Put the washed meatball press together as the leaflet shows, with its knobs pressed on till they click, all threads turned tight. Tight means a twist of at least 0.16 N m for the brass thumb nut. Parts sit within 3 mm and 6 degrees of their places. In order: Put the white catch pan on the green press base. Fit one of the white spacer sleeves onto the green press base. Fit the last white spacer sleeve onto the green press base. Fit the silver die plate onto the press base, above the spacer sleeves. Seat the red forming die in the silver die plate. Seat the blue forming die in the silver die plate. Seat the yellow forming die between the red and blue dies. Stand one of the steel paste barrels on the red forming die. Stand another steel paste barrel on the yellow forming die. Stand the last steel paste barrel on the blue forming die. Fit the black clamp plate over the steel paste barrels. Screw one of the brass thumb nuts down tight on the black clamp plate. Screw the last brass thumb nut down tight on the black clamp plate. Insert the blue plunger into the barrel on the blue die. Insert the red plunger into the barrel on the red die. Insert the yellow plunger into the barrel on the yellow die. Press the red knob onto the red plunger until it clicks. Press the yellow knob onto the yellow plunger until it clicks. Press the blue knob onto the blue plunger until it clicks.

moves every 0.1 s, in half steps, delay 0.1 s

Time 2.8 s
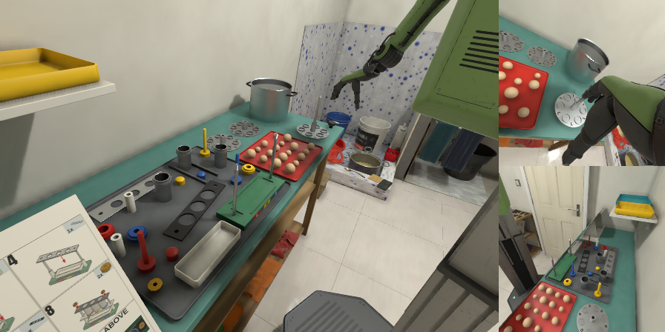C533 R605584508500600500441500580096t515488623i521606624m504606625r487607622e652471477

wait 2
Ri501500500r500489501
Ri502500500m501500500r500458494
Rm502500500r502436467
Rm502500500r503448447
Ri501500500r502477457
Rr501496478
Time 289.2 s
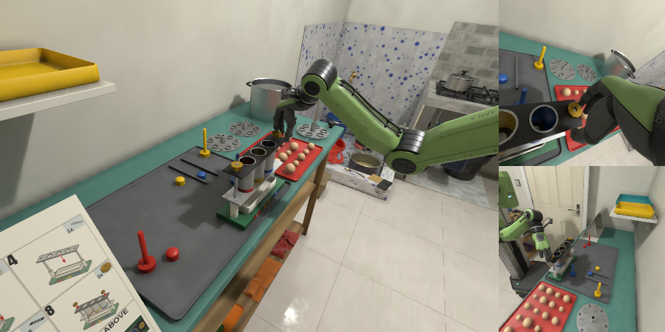C533 R534587432500600500472500596036t515521624i524574625m506572625r490541566e604573388

R448502506500480500500
R448502496500480500500
R454500491500482500500t506509500
R484500471502488501500t504511500
R520500447t501505500
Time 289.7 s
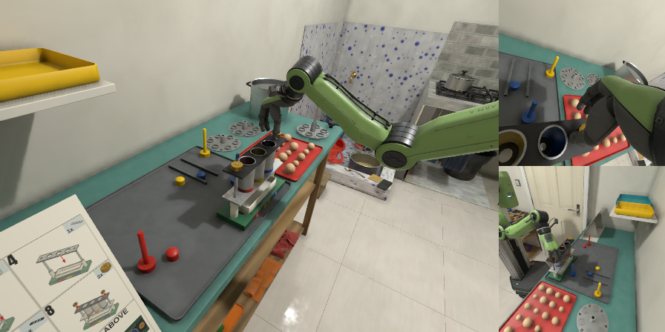C533 R522587434500600500458501591039t515518624i524572625m506572625r490541566e595569386

R546500462500508500500t499500500
R554498495500518500500t499498500
R555502516498526499500m500498500
R552504521498526499500m499492499
R520502530m500492499
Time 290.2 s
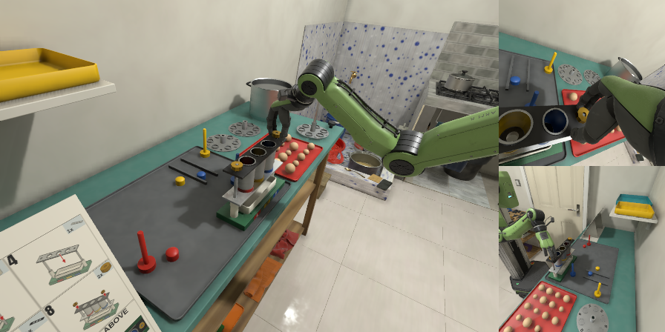C533 R531587429499600500465499594041t515522624i525577626m507577626r490541566e603574386

R481498538500500500500i499493499m500498500
R452498527500488500500i500498500
R448502506501480498500m500502500
R448500496500480500500i500501500
R454500491502482501500t506509500
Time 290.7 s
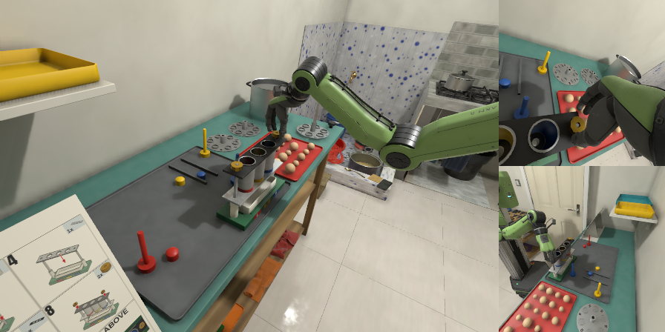C533 R527587435501600500464501593043t510514625i524572626m506572625r490541566e598570387

R483500470502488501500t505511499
R518500449t502505499
R545500464500508500500t499500500
R554500495500518500500
R556502515500526500500
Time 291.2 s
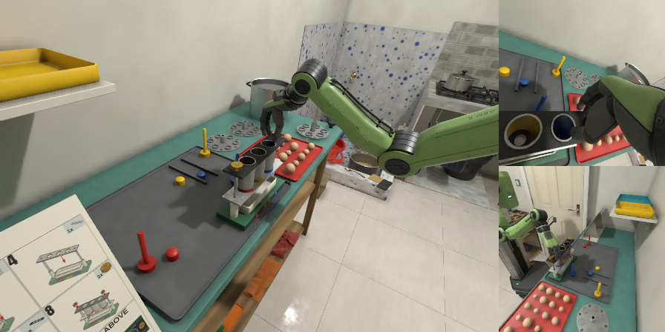C533 R526587428500600500458500591035t516523624i524572625m507574625r490541566e599573385

R551504518498526499500t500499500m499492499
R514502515498508499500m499492499
R473498512500490497500i498493500m500498500
R462498507500488500500i499494499
Ri500497500
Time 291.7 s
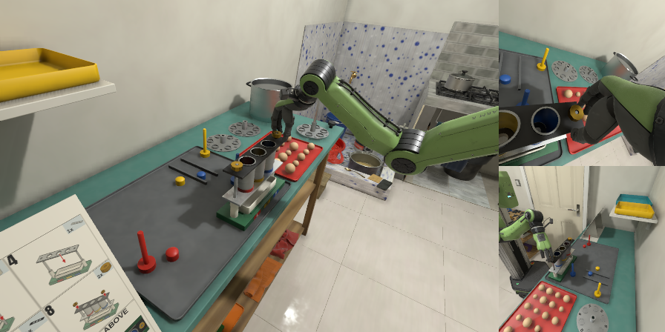C533 R531587432500600500467500594036t515521624i524573626m506571625r490541566e602573387

Ri500501500m500501500
R504498501500500500500
R503498502
R506498515500506500500
R510500527500510500500
